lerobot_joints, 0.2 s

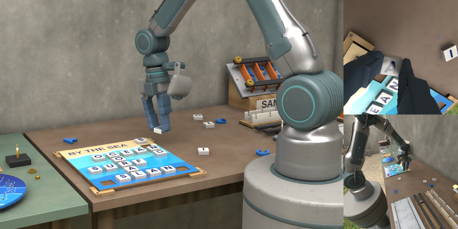R joints -6 28 110 0 52 -92, 491 43 63, -18 -2 -98, -98 -13 18, 28. Torso joints 96. Base. Camera -692 1090 528, 71 -65 -26, -67 -74 0
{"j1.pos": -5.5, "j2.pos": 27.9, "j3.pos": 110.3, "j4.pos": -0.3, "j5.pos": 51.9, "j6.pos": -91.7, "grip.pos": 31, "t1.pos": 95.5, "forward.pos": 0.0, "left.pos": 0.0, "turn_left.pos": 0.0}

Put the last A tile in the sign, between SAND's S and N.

{"j1.pos": -8.3, "j2.pos": 28.3, "j3.pos": 109.9, "j4.pos": -4.0, "j5.pos": 51.6, "j6.pos": -105.7, "grip.pos": 0, "t1.pos": 95.5, "forward.pos": 0.0, "left.pos": -0.1, "turn_left.pos": 0.0}
